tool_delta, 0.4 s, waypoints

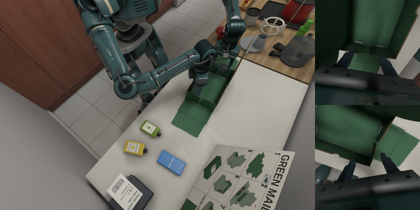R 137 598 429, 1 100 0, 3 0 -100, 70. L 286 624 579, 1 100 -1, -81 2 59, 70. Base. Camera 710, -7 87 49, 100 8 0

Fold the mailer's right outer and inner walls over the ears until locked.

R462593504500500526442 L500501513497500500501 B500500500
